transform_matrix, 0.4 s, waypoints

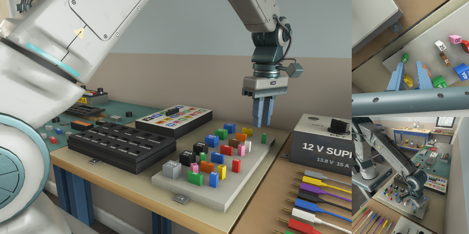R 621 -137 79, 1 0 -100, -87 49 -1, 22. Base. Camera -12 -294 275, 79 54 -29, 57 -82 0
matrix: -0.489 -0.872 0.007 0.621 -0.872 0.489 -0.001 -0.137 -0.003 -0.006 -1.000 0.079; gripper: 0.022
base: 0.000 0.000 0.000

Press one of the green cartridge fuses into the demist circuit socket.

matrix: -0.857 -0.515 0.005 0.627 -0.515 0.857 -0.003 -0.142 -0.003 -0.005 -1.000 0.072
base: 0.000 0.000 -0.001
